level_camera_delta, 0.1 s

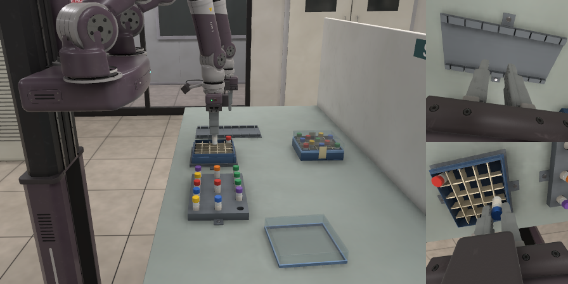R -2 391 1147, 0 100 -1, 0 -1 -100, 16. L 42 404 1452, -1 100 0, 100 1 0, 26. Base. Camera 510, -1 35 93, 100 1 0

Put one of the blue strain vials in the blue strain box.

R499502560501500500484 L500500500500500500500 B500500500
